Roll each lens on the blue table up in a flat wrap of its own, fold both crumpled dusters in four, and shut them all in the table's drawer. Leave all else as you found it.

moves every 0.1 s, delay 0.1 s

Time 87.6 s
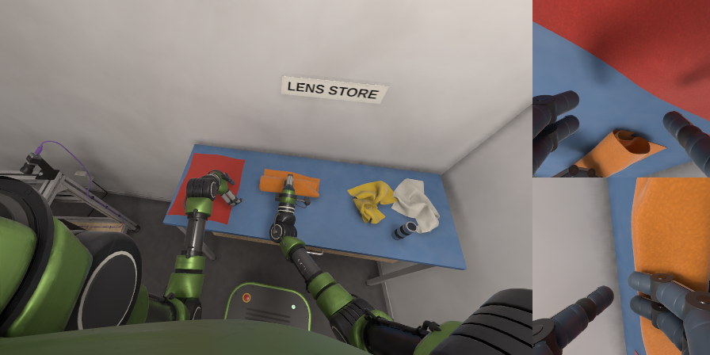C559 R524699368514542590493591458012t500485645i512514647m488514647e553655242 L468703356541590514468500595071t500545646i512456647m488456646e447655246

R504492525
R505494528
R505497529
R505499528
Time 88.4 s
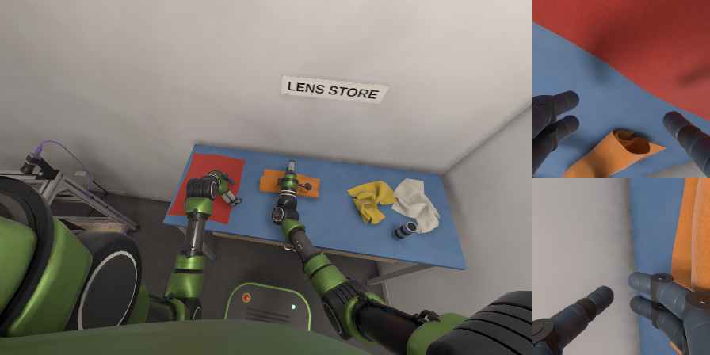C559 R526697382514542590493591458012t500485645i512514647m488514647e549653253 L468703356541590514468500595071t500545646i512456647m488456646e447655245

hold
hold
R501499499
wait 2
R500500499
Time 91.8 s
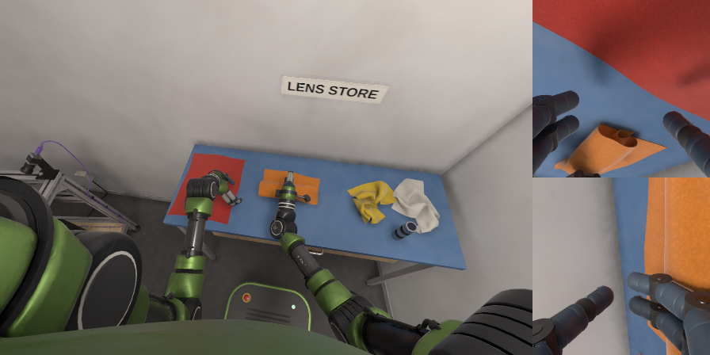C559 R524698369514542589493591458011t500485645i512513646m488513646e553655243 L468703356541590514468500595071t500545646i512456647m488456646e447655246

R499502486
Ri500505502
Rm500505501
R500502497i500506502
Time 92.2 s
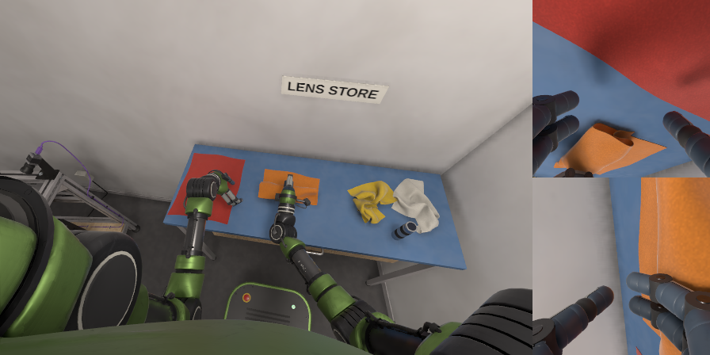C559 R524698366514542589493591458011t500485645i512513646m488513646e554655241 L468703357541590514468500595071t500545646i512456647m488456646e447655246

Rm500504502
hold
hold
hold
hold
Rm500503500
hold
hold
Ri500506501
hold
hold
hold
hold
hold
hold
hold
hold
Ri500507502
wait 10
R501499500497500500500t500499500i500507501
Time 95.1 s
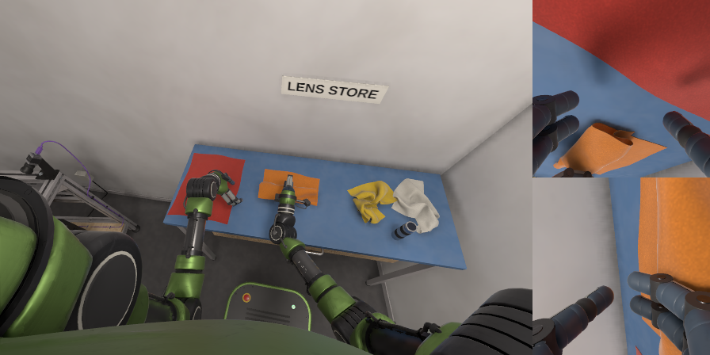C559 R523698366514542589493591458012t500485645i512514647m488514647e554655241 L468703357541590514468500595071t500545646i512456647m488456646e447655246

R501495501494500501500t500497500i500510501m500506500
R501492501489500502500
R501490501485500502500t500496500i500511501m500507500
R500490499483500503500t500497500i500508500m500503500
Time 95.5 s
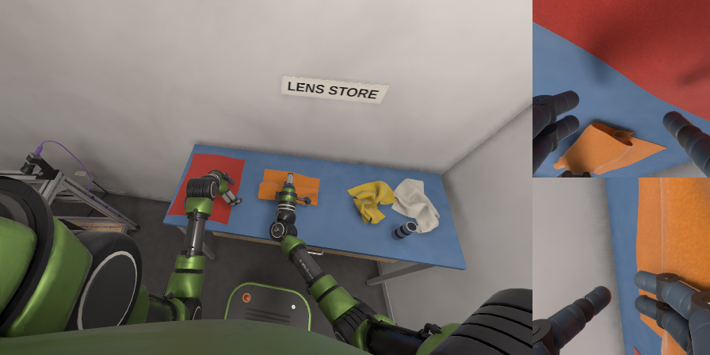C559 R524697366514551585492586450022t500482646i512522648m488520647e555655239 L468703356541590514468500595071t500545646i512456647m488456646e447655246

R500491498481500503500t500495500m500503500
R499493496481500503500i500499499m500501500
R499494495481500503500t500495500i500499499m500503500
R498495494481500503500t500496500
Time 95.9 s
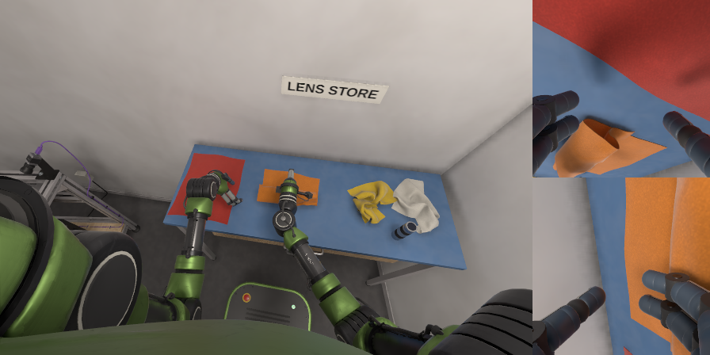C559 R524695365513566574489576435029t500477646i512526647m488522647e555655238 L468703356541590514468500595071t500545646i512456647m488456646e447655246

R498496493480499503500t500496500i500501500m500504500
R498496493480499503500t500496500i500502500m500504500
R498497493480499504500t500496500i500503500m500504500
R499499494480500504500t500496500i500504500m500504500
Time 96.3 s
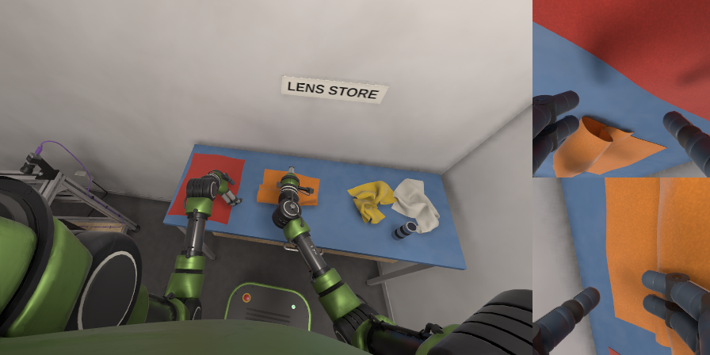C559 R523695363510580559487560421036t500472646i512526647m488526647e555655239 L468703356541590514468500595071t500545646i512456647m488456646e447655246

R499502495480500503500t500497500i500504500m500503500
R499505496480500503500t500496500i500504500m500504500
R499508495480499503500i500504500m500504500
R499511496480500503500t500496500i500504500m500504500
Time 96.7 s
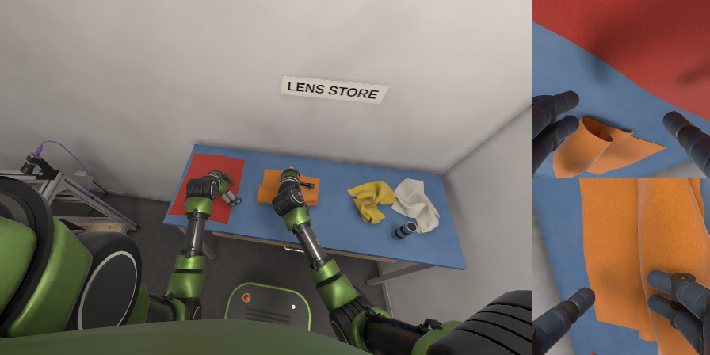C559 R523696362507591541485542410045t500468646i512531647m488530647e553655243 L468703356541590514468500595071t500545646i512456647m488456646e447655246

R499512496480499503500t500497500i500504500m500504500
R499510497483500503500t500497500
R500508497487500502500
hold
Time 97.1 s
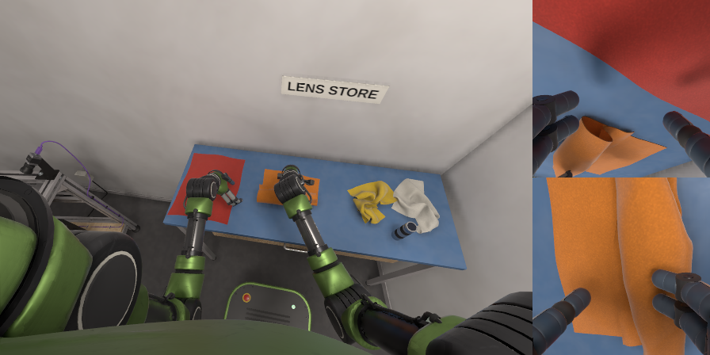C559 R522700360503598521484521403053t500464646i512534647m488535647e550654251 L468703356541590514468500595071t500545646i512456647m488456646e447655245

R501502498496500501500
hold
hold
hold
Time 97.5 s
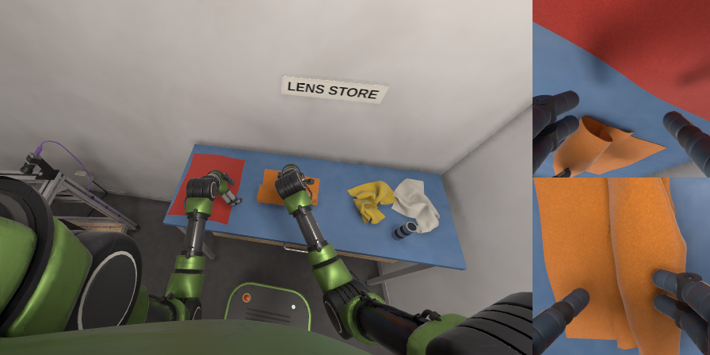C559 R523700360503598517484518403053t500464646i512535647m488535647e550654252 L468703356541590514468500595071t500545646i512456647m488456646e447655245

hold
R500497499504500499500t500503500i500498500m500498500
R500495498508500499500t500506499i500496499m500495499
R500491498513500498500t500501500i500499500m500499500
R500488498518500497500t500504499i500496499m500496499
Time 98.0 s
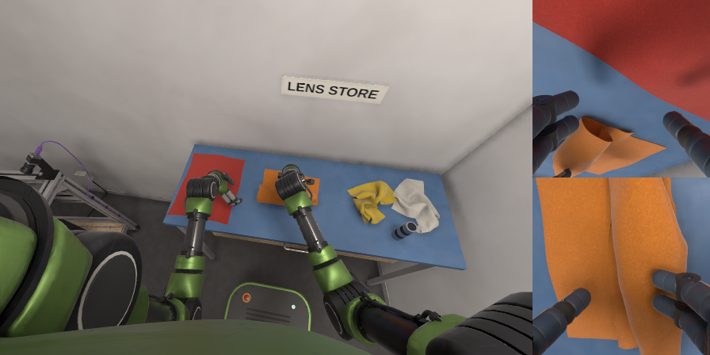C559 R523700360503598520484520403049t500466645i512533646m488533647e550654251 L468703356541590514468500595071t500545646i512456647m488456646e447655245

R500487498520500497500t500503500i500497500m500497500
R500488498522500496500t500502500i500499500m500498500
R500490498522500497500t500505499i500497500m500496500
R500494499523500496500t500504500i500496500m500496500
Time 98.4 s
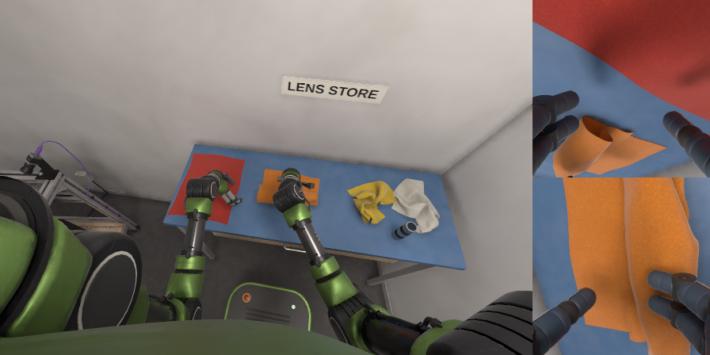C559 R523696360506592538485539409043t500470645i512530646m488530646e553655244 L468703356541590514468500595071t500545646i512456647m488456646e447655245

R500496500523500497500m500496500
R500499500523499496500t500503501i500493501m500496501
R500501500522499496500t500503501i500496501m500496501
R500502501522499496500t500504500i500496500m500495500
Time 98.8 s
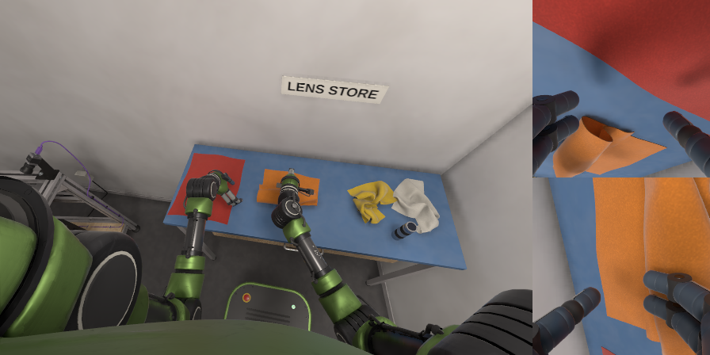C559 R523695361510580559487560421035t500474645i512526646m488526646e555655238 L468703356541590514468500595071t500545646i512456647m488456646e447655246

R500504502523500497500t500505500i500495500m500494500
R500504503523500497500t500505500i500495500m500494500
R500505505523500497500t500505500i500495500m500494500
R499506505522499496500t500505500i500495500m500494500
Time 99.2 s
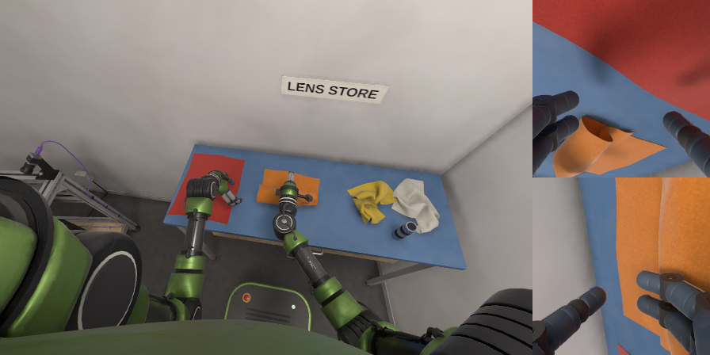C559 R523696362513564576489577437024t500479645i512520647m488520647e557655235 L468703356541590514468500595071t500545646i512456647m488456646e447655246

R499507505519499497500t500501500i500499500m500498500
R499508504515499498500t500504499i500496499m500496499
Rt500502500i500497500m500499500
Rt500503499i500497499m500497499
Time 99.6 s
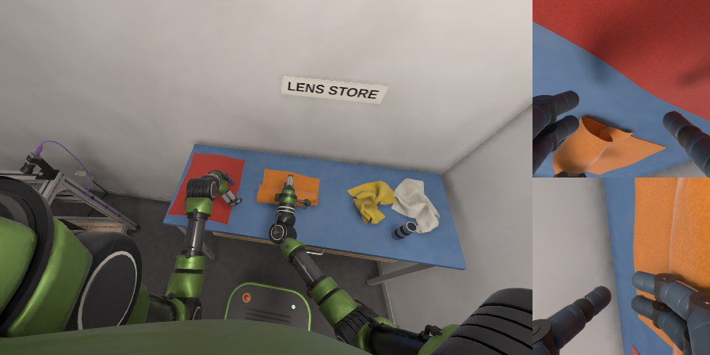C559 R523697364515546588493589455016t500483645i512517647m488515647e555655238 L468703356541590514468500595071t500545646i512456647m488456646e447655246

Rt500506498i500495499m500494498
Rt500500501i500499500m500501500
Rm500502501
Rm500503501
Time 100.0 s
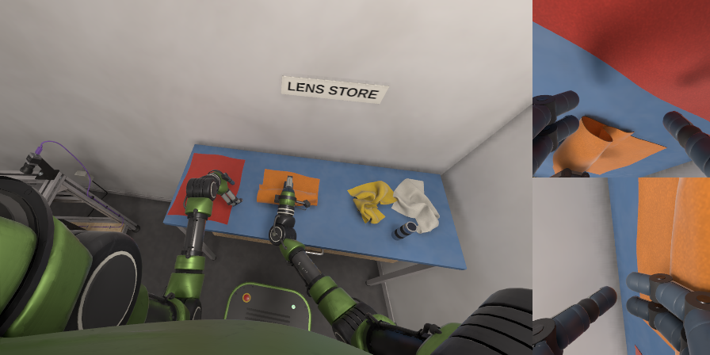C559 R523698365514542589493591458007t500488644i512512646m488511646e554655239 L468703356541590514468500595071t500545646i512456647m488456646e447655246

R500500499t500499500
R500501499
R500502499
R500503499
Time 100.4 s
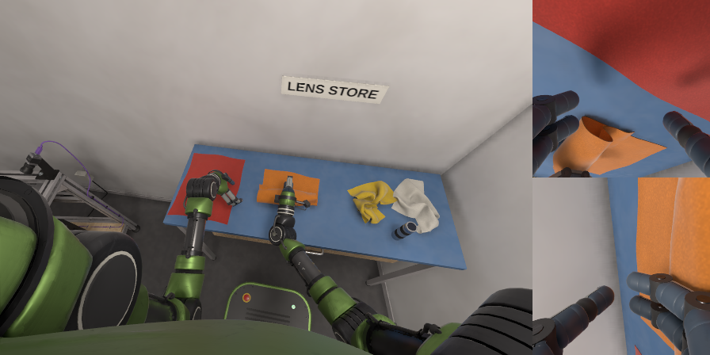C559 R523698365515542589493591458011t500485645i512513646m488514647e554655239 L468703356541590514468500595071t500545646i512456647m488456646e447655246

R500503499
R500503499
hold
Ri500503501
Rm500502500
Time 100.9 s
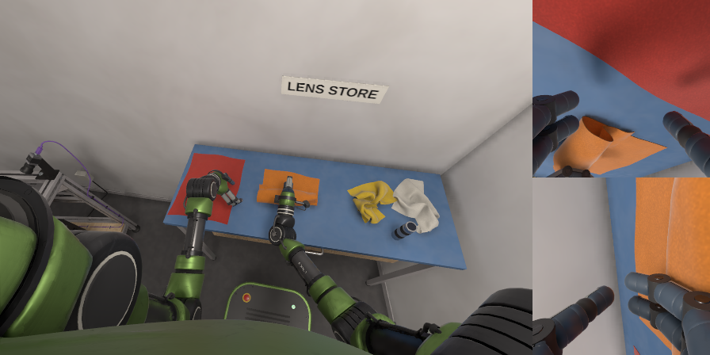C559 R523699365515543589493591458009t500485645i512511646m488512646e554655240 L468703356541590514468500595071t500545646i512456647m488456646e447655246

R501502499501500500500i500504501
Ri500504501m500503501
Ri500505501
Rm500504501
Ri500506501 L500499499500500499500t500502500i500498500m500498500
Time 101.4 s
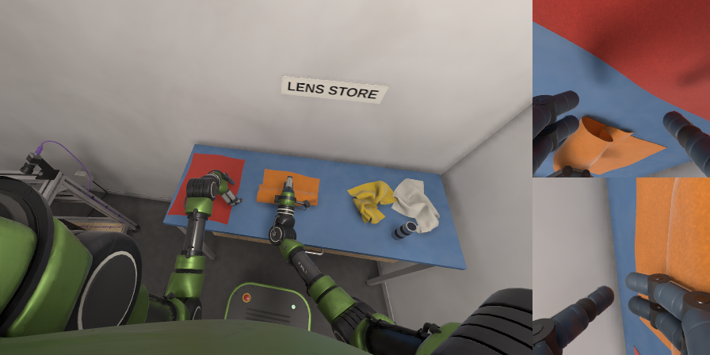C559 R523699365515542589493591458010t500485645i512512646m488513646e554655240 L468703357541590514468500595071t500545646i512456647m488456646e447655246

L501500501
Rm500504501 L501501504501500498500t500504500i500496500m500496500
Ri500506502 L501502508501500497500t500504500i500496500m500496500
L501502510502500496500i500496500m500496500
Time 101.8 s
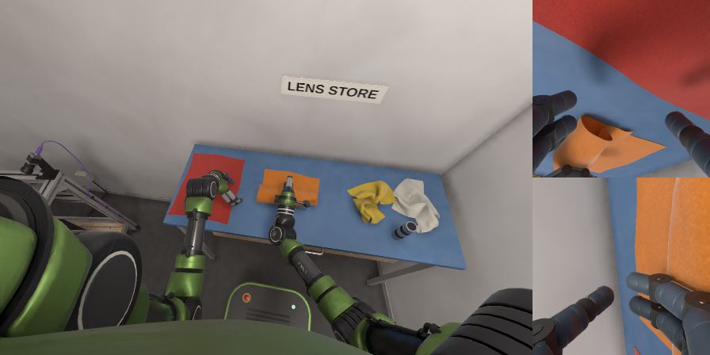C559 R523699365515542589493591458010t500485645i512513646m488513646e554655240 L468703357542589514468500595077t500548646i512454647m488454646e447655246

Ri500506502 L502503512502500496500t500505500i500495500m500495500
Ri500506501 L502503512502500495500
L502503513502500495500t500507500i500493500m500493500
L501503513502500495500t500504500i500496500m500496500
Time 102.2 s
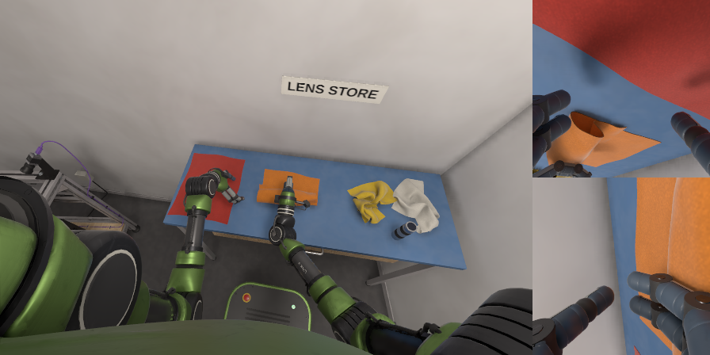C559 R523699365515542589493591458011t500485645i512514647m488514647e554655240 L469704361547587516468500595087t500553646i512449647m488449647e447655249

L502504513502500495500t500507500i500493500m500493500
L502504513502500495500t500504500i500496500m500496500
L502504513501500496500t500507500i500493500m500493500
L502503514502500495500t500504500i500496500
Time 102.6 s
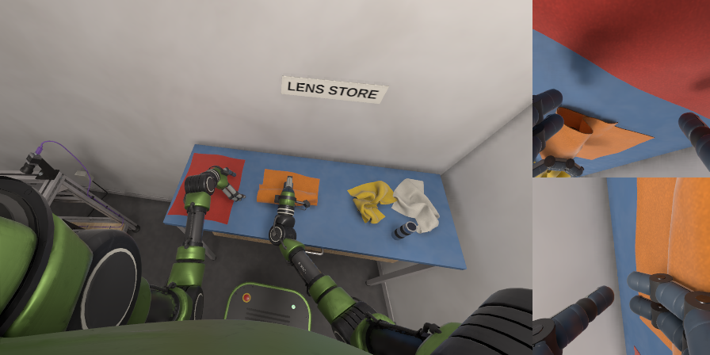C559 R523699365515542589493591458011t500485645i512514647m488514647e554655240 L470705365551584517468500595100t500559646i512442647m488442647e447655252

L502503513502500495500t500507500i500493500m500493500
L502503513502500495500t500504500
L502503513502500495500t500507500i500493500m500493500
L502504513502500496500t500504500m500496500
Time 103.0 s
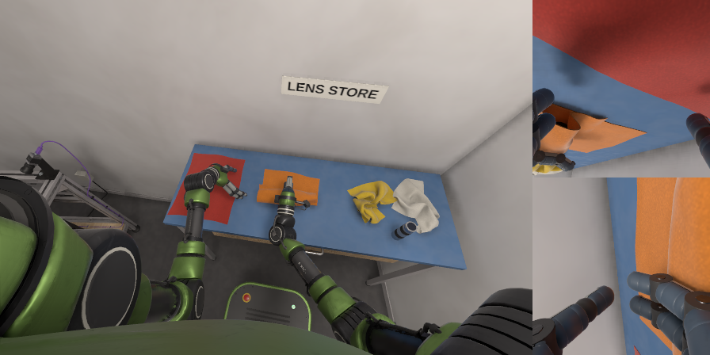C559 R523699365515542589493591458011t500485645i512514647m488514647e554655240 L470706370556581518468500595114t500566646i512435647m488435647e447655256

L502504513502500496500t500507500i500493500m500494500
L502503513502499496500t500504500i500496500
L501503510501499496500t500504500i500496500m500496500
Ri500507501 L501501508501500497500
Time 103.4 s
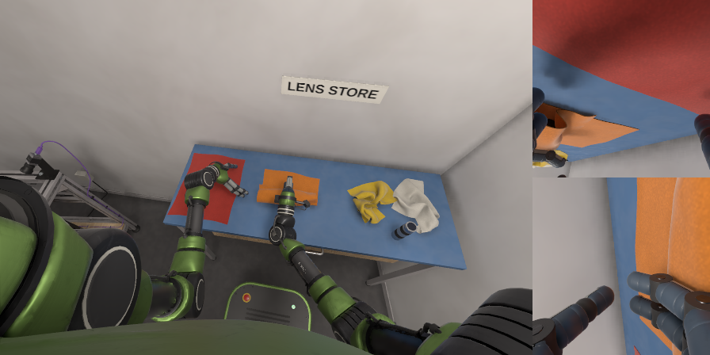C559 R523699365515542589493591458011t500485645i512514647m488514647e554655240 L471707374559578520468500595126t500573646i512427647m488428647e447655260

hold
hold
Rm500503501 L500500500
hold
hold
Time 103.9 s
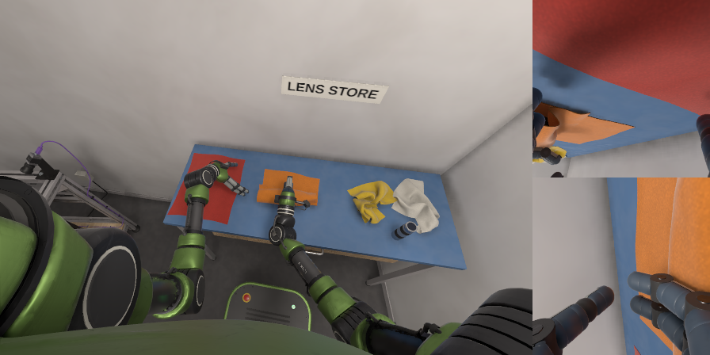C559 R523699365515542589493591458012t500485645i512514647m488515647e554655240 L471708376561577520468500595126t500575646i512426647m488426647e447655262

R500502495
R499502491
R499502487i500506501m500502500
R498502486
R498502485
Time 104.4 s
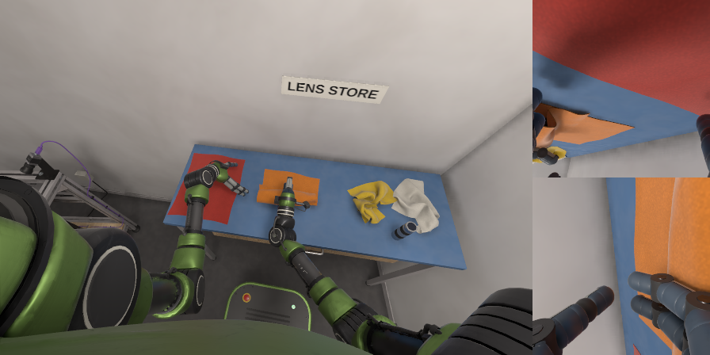C559 R523699363515542589493591458012t500485645i512514647m488515647e555655239 L471708376561577520468500595126t500575646i512426647m488426647e447655262

R498502486m500502500
R498502486
R498502486
R498502485m500502501
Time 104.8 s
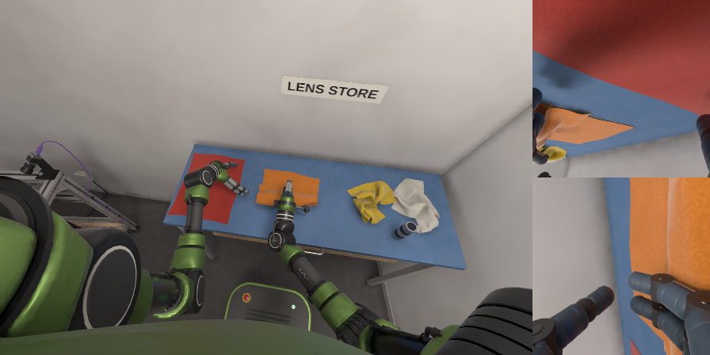C559 R522698359515542589493591458011t500485645i512514646m488514646e557655236 L471708376561577520468500595126t500575646i512426647m488426647e447655262

R499502486i500506502
R499503486
R498503486
R498503486
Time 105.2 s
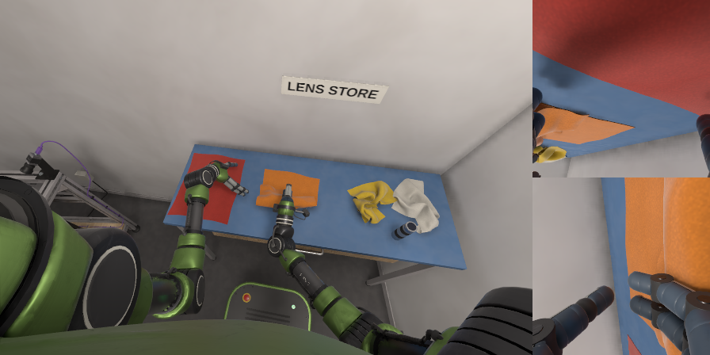C559 R522698355515542590493591459012t500485645i512514647m488514647e558655234 L471708376561577520468500595126t500575646i512426647m488426647e447655262

R498504486
R498504486
R499505486
R499505486
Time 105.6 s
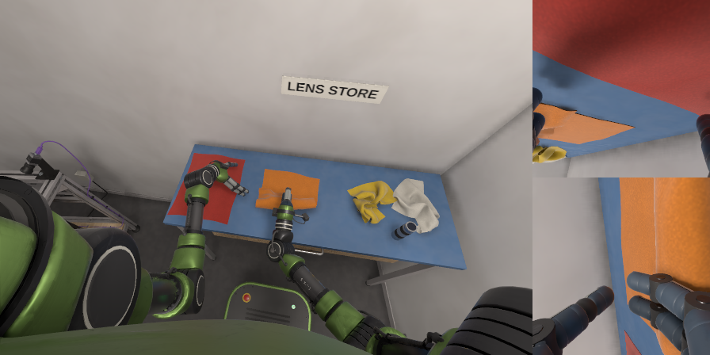C559 R521699351515542590493591459011t500485645i512513647m488513647e559655232 L471708376561577520468500595126t500575646i512426647m488426647e447655262

R499505486
R499505487
R499504488
R499502491
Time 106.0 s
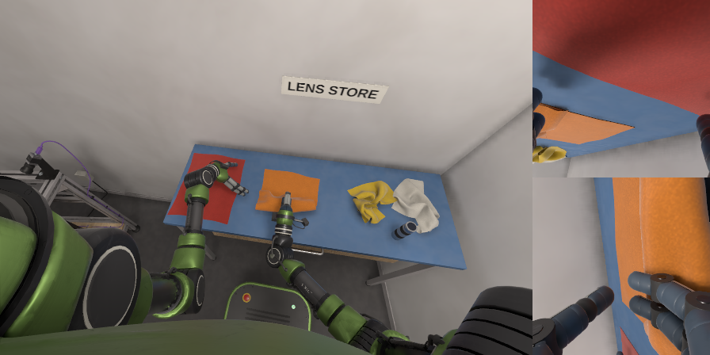C559 R521700347515542590493591458012t500485645i512515647m488514647e561655230 L471708376561577520468500595126t500575646i512426647m488426647e447655262

hold
hold
Rm500500499
Ri500503501m500499500
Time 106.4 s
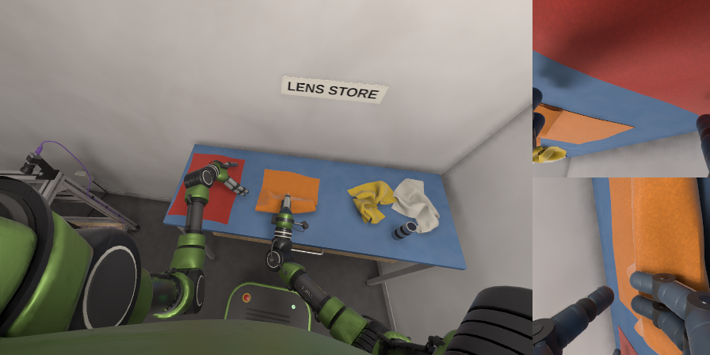C559 R520700345515542590493591459013t500485645i512516647m488515647e562655230 L471708376561577520468500595126t500575646i512426647m488426647e447655262

hold
Rt500499500
R500497499498500500500 L500500498
R500492500494500501500t500498500i500504500m500501499 L500499497
R501488501489500502500t500497500i500506500m500503499 L500499494
R501485501485500502500t500498500i500501500m500502500 L499499492
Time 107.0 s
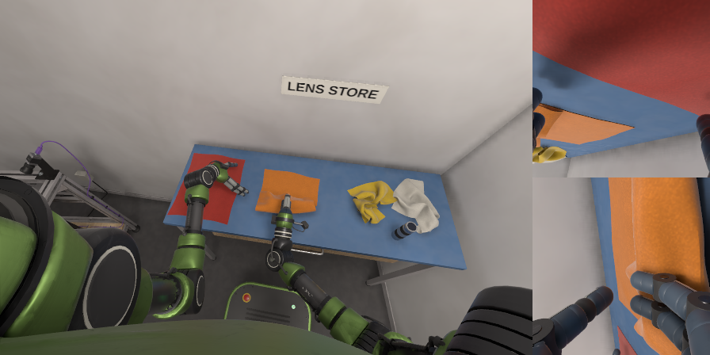C559 R520700345515544589493590457014t500484645i512517647m488515647e562655229 L471708375561577520468500595126t500575646i512426647m488426647e447655261

R501485501482500503500t500495500i500502499m500505500 L499499488
R500487500480500503500t500498500i500499499m500503500 L498499486
R500490500479499504500t500494500i500504499m500507500 L498499484
R499492500479499504500t500498500i500501500m500502500 L498500483
